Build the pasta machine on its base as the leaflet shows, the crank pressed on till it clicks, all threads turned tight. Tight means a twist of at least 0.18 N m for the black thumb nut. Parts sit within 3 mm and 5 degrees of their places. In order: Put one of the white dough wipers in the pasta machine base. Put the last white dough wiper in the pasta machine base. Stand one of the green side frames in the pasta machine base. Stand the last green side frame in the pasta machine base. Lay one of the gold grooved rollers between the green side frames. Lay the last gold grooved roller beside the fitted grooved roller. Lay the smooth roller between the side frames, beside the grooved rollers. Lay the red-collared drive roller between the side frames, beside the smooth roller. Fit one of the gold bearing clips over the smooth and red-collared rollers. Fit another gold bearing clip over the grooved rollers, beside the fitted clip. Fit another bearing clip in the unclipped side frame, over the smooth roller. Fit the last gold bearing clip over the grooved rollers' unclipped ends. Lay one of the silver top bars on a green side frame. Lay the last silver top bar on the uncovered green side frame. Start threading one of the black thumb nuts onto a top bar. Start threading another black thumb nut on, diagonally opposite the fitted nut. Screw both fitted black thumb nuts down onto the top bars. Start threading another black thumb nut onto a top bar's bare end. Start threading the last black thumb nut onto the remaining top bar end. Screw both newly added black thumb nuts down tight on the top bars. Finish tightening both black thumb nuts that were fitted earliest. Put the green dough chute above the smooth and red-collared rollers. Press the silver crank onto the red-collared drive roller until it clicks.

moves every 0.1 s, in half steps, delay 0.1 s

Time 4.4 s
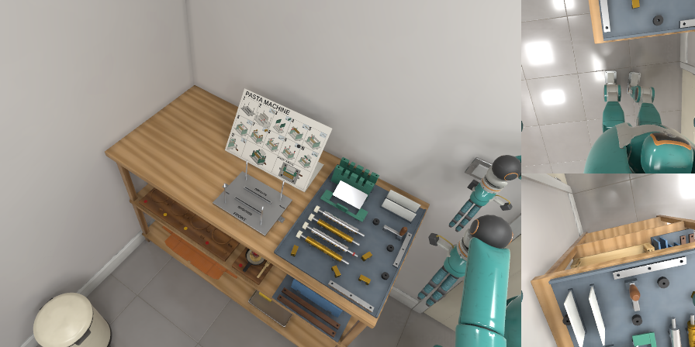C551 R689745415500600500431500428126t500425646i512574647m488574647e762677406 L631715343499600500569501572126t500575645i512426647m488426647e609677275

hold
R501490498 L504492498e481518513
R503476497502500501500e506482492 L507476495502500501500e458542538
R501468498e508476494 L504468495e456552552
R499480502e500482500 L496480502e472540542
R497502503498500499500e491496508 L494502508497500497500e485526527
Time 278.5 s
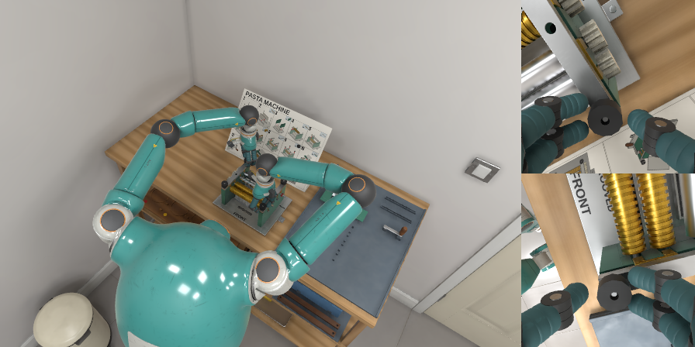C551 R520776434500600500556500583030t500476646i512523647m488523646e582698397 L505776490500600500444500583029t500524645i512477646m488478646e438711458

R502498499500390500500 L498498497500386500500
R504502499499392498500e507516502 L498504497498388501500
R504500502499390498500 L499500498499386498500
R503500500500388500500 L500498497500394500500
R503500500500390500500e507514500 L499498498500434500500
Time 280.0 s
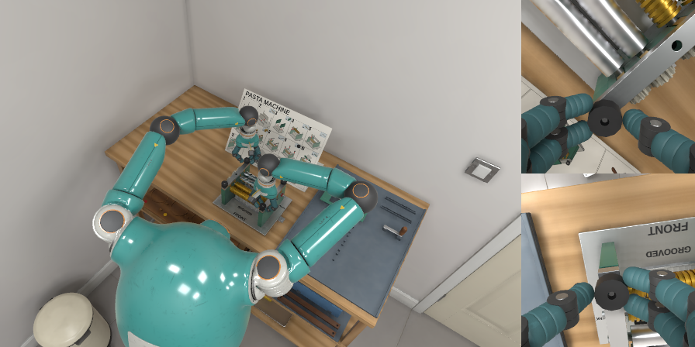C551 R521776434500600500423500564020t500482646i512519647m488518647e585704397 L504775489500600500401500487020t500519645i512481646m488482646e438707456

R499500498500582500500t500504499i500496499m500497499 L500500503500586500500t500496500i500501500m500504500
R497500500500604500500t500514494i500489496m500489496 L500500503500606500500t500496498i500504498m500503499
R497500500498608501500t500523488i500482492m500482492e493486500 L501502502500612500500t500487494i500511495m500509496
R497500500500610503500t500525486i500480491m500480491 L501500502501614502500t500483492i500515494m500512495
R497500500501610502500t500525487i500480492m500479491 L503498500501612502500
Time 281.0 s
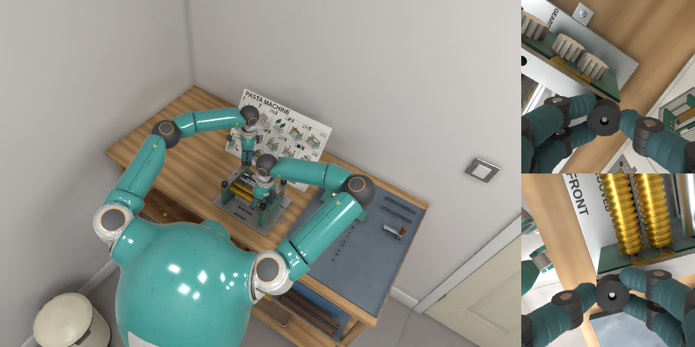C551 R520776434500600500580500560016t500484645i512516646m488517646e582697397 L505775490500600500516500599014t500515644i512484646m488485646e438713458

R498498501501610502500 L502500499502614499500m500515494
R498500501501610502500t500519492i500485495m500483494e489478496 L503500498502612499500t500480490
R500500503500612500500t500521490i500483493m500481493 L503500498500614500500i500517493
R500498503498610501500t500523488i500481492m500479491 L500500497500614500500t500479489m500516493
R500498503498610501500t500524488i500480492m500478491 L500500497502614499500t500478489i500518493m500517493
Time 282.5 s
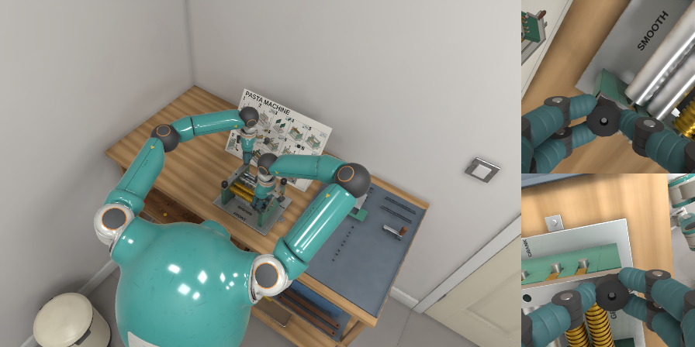C551 R522777435500600500427500432015t500484645i512516646m488517646e573682394 L505776489500600500485500401013t500515644i512484646m488485646e436719460

R499500498501610502500 L499500498500614500500
R499500498500610500500 L500500500500606500500
R499500498500610500500 L500500500500568500500
R499500498500602500500 L500500497500526500500
R500500500500566500500
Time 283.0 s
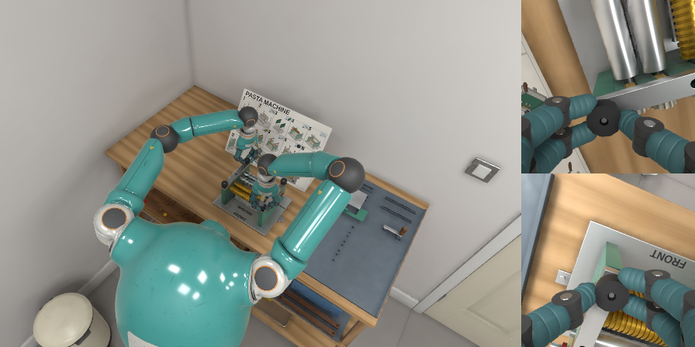C551 R522777434500600500403500526015t500484645i512515646m488517646e567676393 L504776489500600501418501443013t500515644i512484646m488485646e435720460

R498500501500526500500
Rt500522489i500484493m500480492
Rt500524488i500482493m500479491
Rt500519492i500486495m500484494 Lt500484493i500514495m500513495
R500498500500498500500t500507497i500495498m500494498 Lt500494498i500505499m500505499
R500500500500490500500t500499500i500501500m500501500 L500500497498490501500t500501500i500499500m500499500
R501500502500452500500t500498500i500502500m500502500e508508501 L502500496498452501500t500502500i500498500m500498500
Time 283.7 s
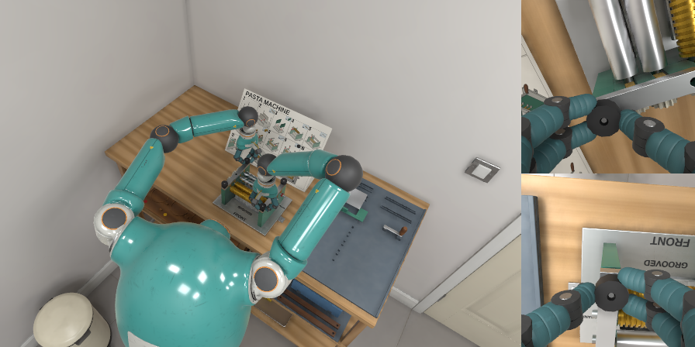C551 R521777434500600500411500545016t500483645i512516646m488517646e565674392 L504775489500600501417501444014t500515644i512483646m488484646e435720460

R501500502500414500500t500498500i500503500m500503500 L502502496500412500500t500503500i500497500m500497500e502490499
R501500504500394500500t500497500i500503500m500504500 L503502498500392500500t500503500i500497500
R501500504502392499500t500496500i500504500 L503498500500388500500m500499499
R500500503502392499500 L502500499499388498500
R498500501500390500500 L502500499500386500500
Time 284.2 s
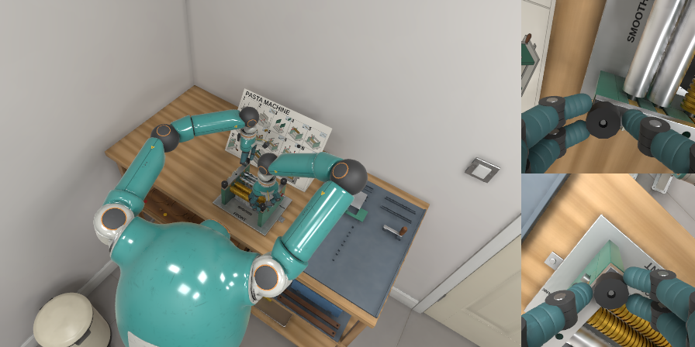C551 R522777435500600500407500464026t500478646i512521647m488522647e571680394 L505776489500600500487500401023t500520645i512479646m488479646e436719460

R498500501500390500500t500499500e516522505 L501500502500386500500
R498500501500390500500 L504500502500386500500
R496500501500390497500 L502500503499388498500
R496500501502390499500 L502498503500388500500t500501500
R497500500500390500500e511518504 L500498503500386500500t500502500m500500501
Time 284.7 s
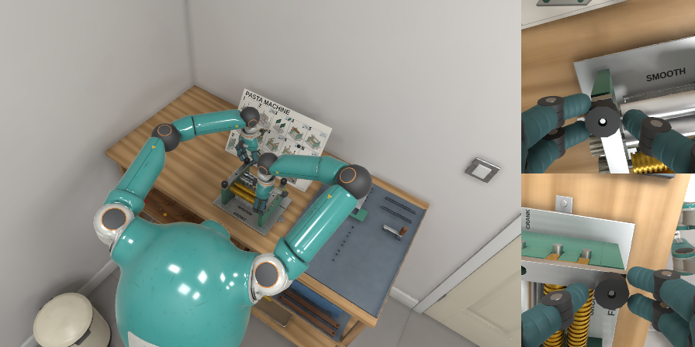C551 R521776436500600500481500402029t500477646i512522647m488522647e575686395 L506776489500600500579500439024t500520645i512479646m488479646e437717459

R497500500500390500500 L501500502500386500500i500499500m500499501
R497500500500390500500 L500500503500386500500t500502500
R499500498502390499500e510518503 L500500503500386500500m500499500e504486495
R499500498502390499500 L500500503500386500500
R498500497500390500500 L498498504500388500500t500501500m500499500
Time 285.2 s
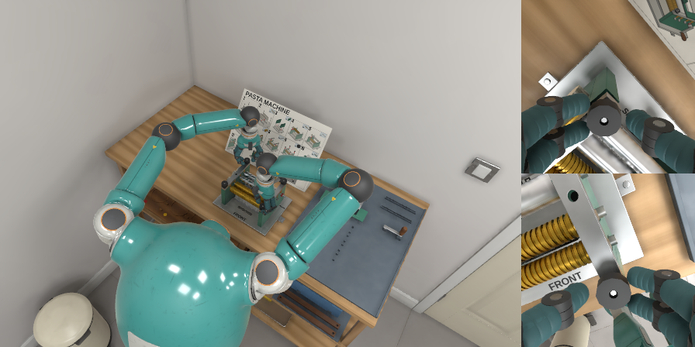C551 R520776435500600500574500432029t500477646i512522647m488522647e578691396 L506775490500600500592500538027t500522645i512478646m488478646e438715458

R498502497499390498500e509520506 L497502502499388498500i500499500
R500500497500390500500 L498500504500386500500
R500500497500390500500e507512500 L498500501500386500500
R502500496502390499500 L499500498500388500500
R500500497502390499500 L496498498500388500500
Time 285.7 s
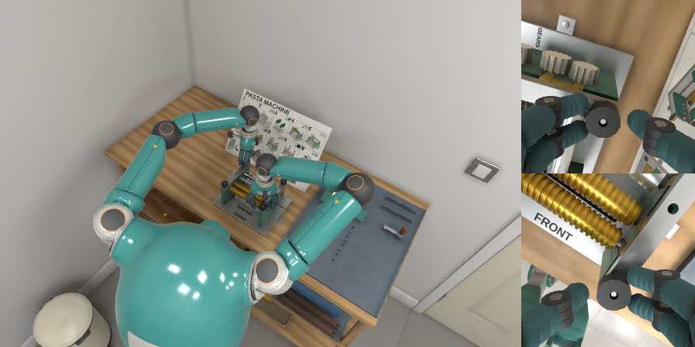C551 R520777435500600500599500517029t500477646i512522647m488522647e581695397 L505776490500600500524500597029t500523645i512477646m488478646e438713458

R500502497499390498500e505514504 L496502498499388498500
R502500499499390498500 L497500500499386498500
R502500499500390500500 L497498500500386500500
R504500499500390500500e509514498 L499498498500386500500t500500501
R504500499500390500500 L500500497500388500500
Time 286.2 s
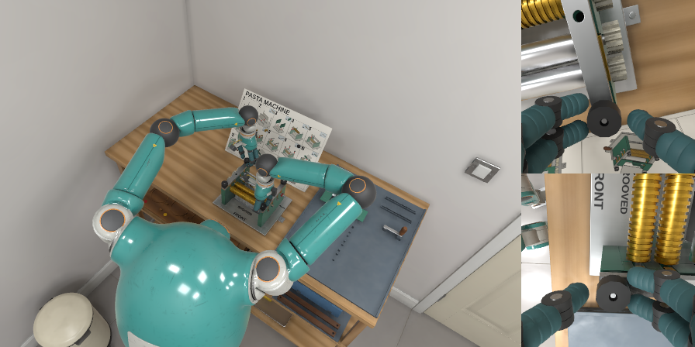C551 R520777434500600500538500593029t500477646i512522647m488522647e583699397 L504775490500600500428500569029t500523645i512477646m488478646e437710457

R503500500500390500500 L498500497500388500500
R503500500500390500500e506514501 L500500497499394498500
R504500502502390499500 L500500500499432498500
R501500502502398499500
R501500502499434498500 L500498500500496500500
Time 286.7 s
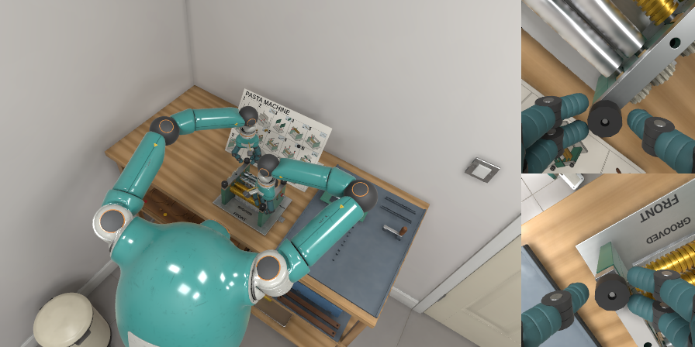C551 R521777434500600500434500575029t500477646i512522647m488522647e585704397 L504776490500600500401500485029t500523646i512477646m488478646e438707457

hold
R500500500
hold
Rt500504500i500496500m500496500 Lt500495500i500503500m500504500
Rt500505500i500495500m500495500 L500502500500502500500i500504500
R500500500500502500500t500505500i500495500m500495500 Lt500494500i500504500m500504500
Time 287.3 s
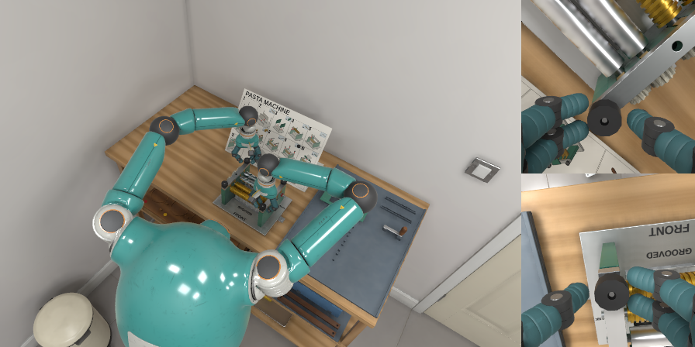C551 R521777434500600500421500561025t500479646i512521647m488521647e585705397 L504775489500600500401500484025t500521646i512479646m488479646e438707457

Rt500505500i500495500m500495500 L500500500500502500500t500494500i500504500m500504500
R500500500500510500500t500505500i500495500m500501500e499494498 L500498500500510500500t500499500i500504500m500504500
R499500498500546500500t500501500i500499500m500499500e498488497 L500500500500546500500t500495498i500503499m500503499
R499500498501582502500t500510496i500492497m500491497 L500500503500586500500t500485493i500510496m500510496
R499500498501602502500t500517492i500486494m500484494e495484496 L500502503501606502500t500476488i500517493m500516493
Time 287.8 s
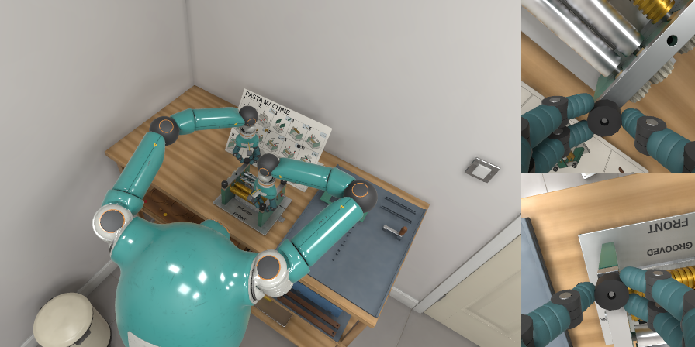C551 R521776434500600500437500577018t500483646i512517647m488519647e584703397 L504775490500600500400500508017t500517646i512482646m488483646e437709457

R499500498500608500500t500518491m500484494 L501500502501612502500t500475487i500519492m500519492
R497500500500610500500t500518492i500486494m500484494 L503500500500614500500
R497498500500610500500e493486500 L503500500500614500500
R497498500498610501500i500486495 L503500500500614500500
R498498501500610503500e490480497 L504500499501614502500
